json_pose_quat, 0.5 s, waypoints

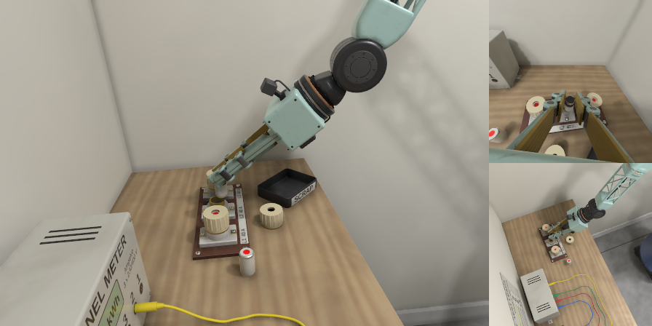R 1006 -239 113, 74 -19 -65, -24 -97 1, 26. Camera 986 364 421, -4 -90 -43, -100 8 -6
{"arm": {"position": [1.006, -0.239, 0.113], "rotation": [0.053, 0.901, -0.108, 0.416], "gripper": 0.026}}

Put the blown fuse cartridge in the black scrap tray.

{"arm": {"position": [0.864, -0.312, 0.112], "rotation": [0.076, 0.892, -0.160, 0.415], "gripper": 0.015}}
